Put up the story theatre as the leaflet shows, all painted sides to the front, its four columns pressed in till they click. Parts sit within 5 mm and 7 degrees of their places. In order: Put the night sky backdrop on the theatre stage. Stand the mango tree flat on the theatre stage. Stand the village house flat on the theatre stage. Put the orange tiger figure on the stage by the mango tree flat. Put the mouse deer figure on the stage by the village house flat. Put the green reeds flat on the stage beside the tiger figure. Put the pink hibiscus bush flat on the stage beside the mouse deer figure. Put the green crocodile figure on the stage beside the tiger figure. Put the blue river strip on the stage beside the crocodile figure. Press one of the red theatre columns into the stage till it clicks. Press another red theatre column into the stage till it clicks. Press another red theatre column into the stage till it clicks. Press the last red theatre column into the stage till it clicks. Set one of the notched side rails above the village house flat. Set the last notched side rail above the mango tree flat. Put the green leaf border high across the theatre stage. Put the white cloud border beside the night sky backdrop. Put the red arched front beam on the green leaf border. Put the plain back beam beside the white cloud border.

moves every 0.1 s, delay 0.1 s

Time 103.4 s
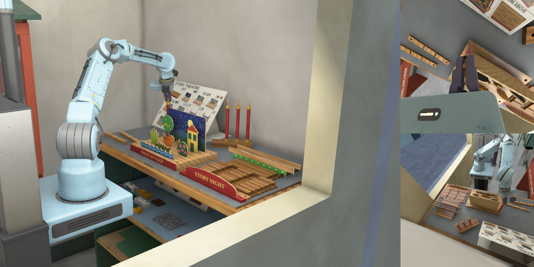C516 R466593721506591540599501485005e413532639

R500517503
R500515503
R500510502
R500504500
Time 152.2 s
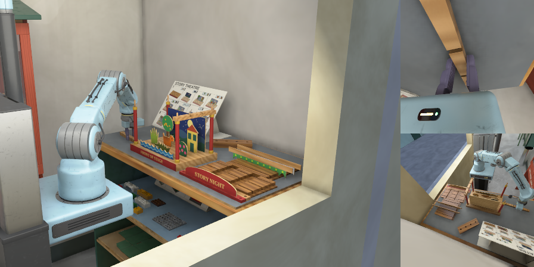C516 R416643729500600500418500443019e415561653

hold
hold
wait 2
R500484500
R500468500
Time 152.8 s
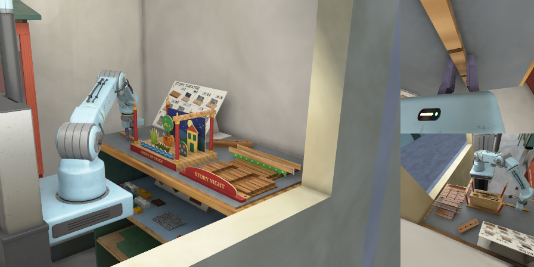C516 R416643728500600500418500443019e415560653

R500455500500501500500
R501450499500502500500
R503447498500504500500
R504448496500506500500
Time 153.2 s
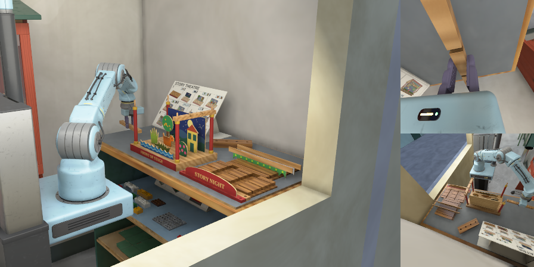C516 R417623728500600500416500445019e415549649

R506449496500508500500
R508450494499511500500
R511453492499515500500
R512459491500517500500
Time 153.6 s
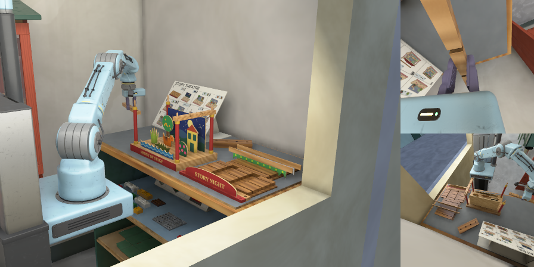C516 R420600726500600500409500458019e415541644

R513467491500517500500
R513474491500517500500
R513480492500518500500
R513481491500518500500
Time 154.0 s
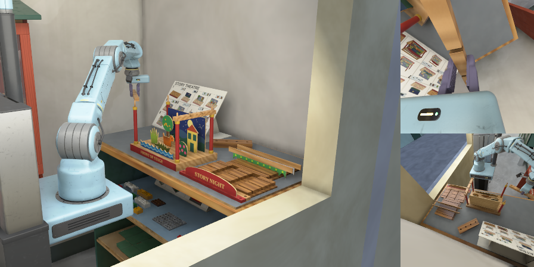C516 R425586722500600501401500484019e417535640

R513483491500518500500
R513483491500518500500
R513483491500518500500
R513483491500518501500
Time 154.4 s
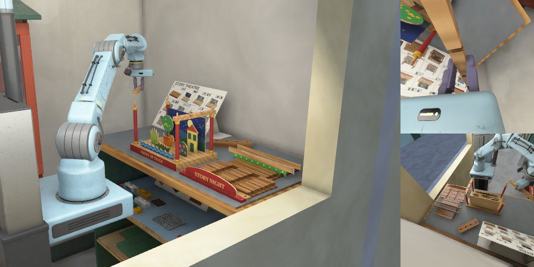C516 R431579718500600501401500512019e418530637

R513483491500518501500
R513483491499517500500
R512483491499517500500
R513483491500518500500
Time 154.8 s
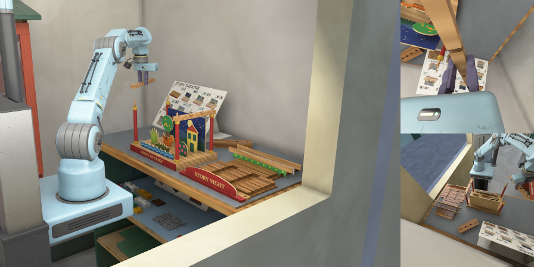C516 R437571714500600500408500538019e420527634

R513484490500518500500
R513487491500517500500
R513495491500518500500
R513506491500517500500e497494495
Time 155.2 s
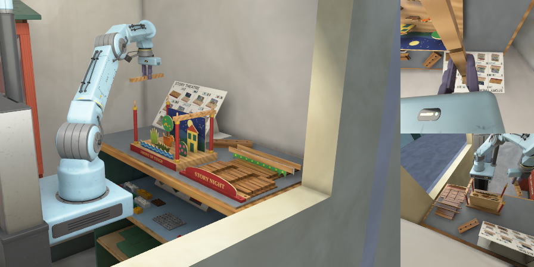C516 R442565710500600501422500562019e421524631

R509524494500513500500e495495496
R506537496500509500500
R504537497500506500500
R502528499
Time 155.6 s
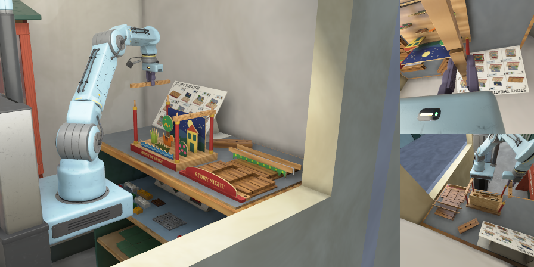C516 R446576707500600500434500576019e420522630

R500515500
hold
hold
hold
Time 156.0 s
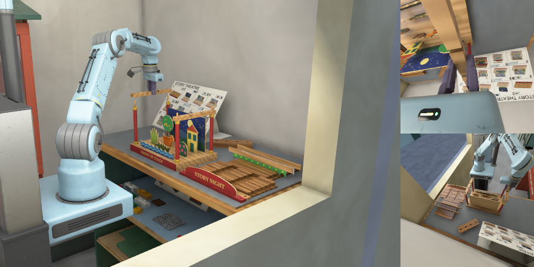C516 R447582707500600501435499576019e419523631

hold
R500505500
R500509500499501499500
R499510500
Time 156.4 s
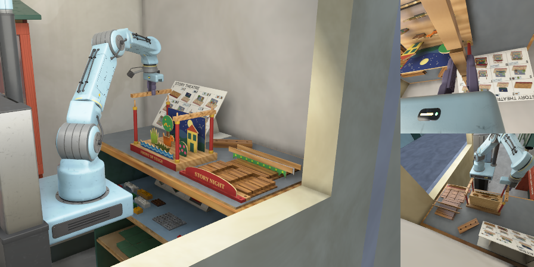C516 R447584707500600500436500577019e419523631

R499509500
R500511500
R500515500
R500517500
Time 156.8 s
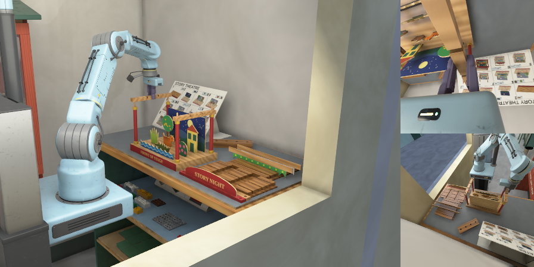C516 R446589707501600500436501577019e419524632

R500515500
R500509500
R500503500
hold
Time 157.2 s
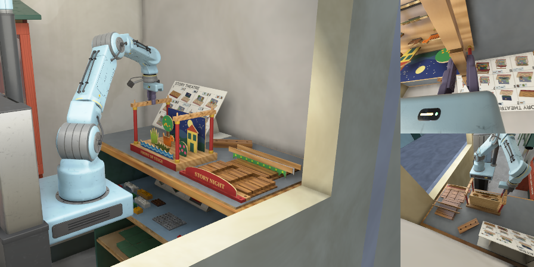C516 R446593707501600500436501577019e419525633

hold
R500500500500500500510
R500500500500500500509
hold
hold
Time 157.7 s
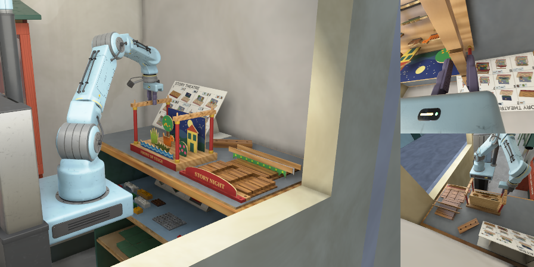C516 R446593707501600500436501577028e419525632

R500497500
R499492501
R500482501
R501470500
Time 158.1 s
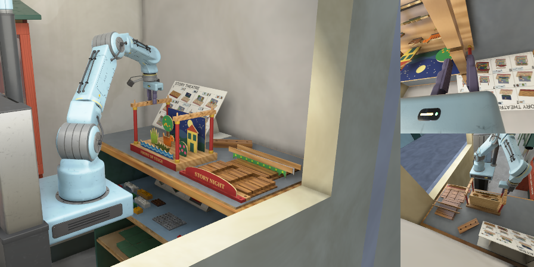C516 R446591708501600500436501577028e419524632

R512469492500505500494
R528479481500512500500
R541490474500516500500
R546497471500518501500
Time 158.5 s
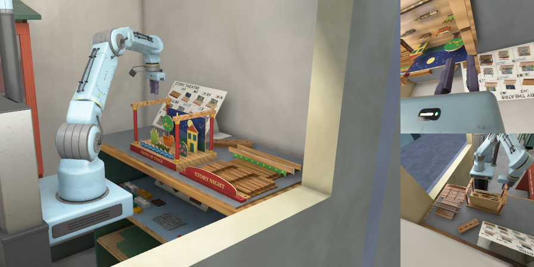C516 R455580702501600500446501584022e423520627

R546501471500518501500
R546501470500518500500
R546501470500518500500
R546501470500518500500
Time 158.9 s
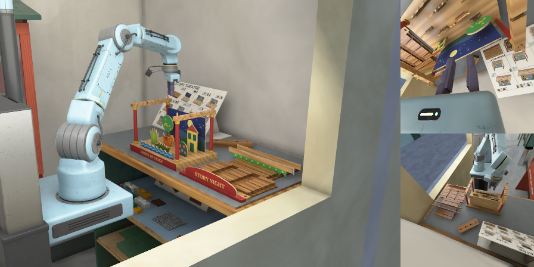C516 R475580689500600500471500596022e431517622

R546501470500519500500e515500495
R545501470500519500500
R546501470500518500500
R547502470500518500500
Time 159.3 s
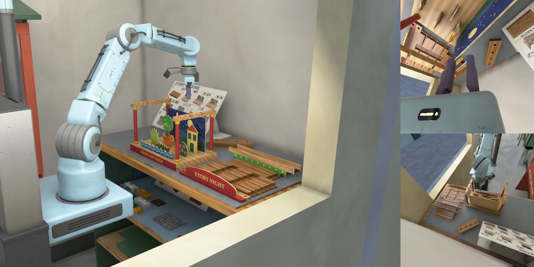C516 R495580676500600500499500600022e439517619

R546502471500518500500
R546501471500519500500
R546501470500518499500
R546503470500518500500
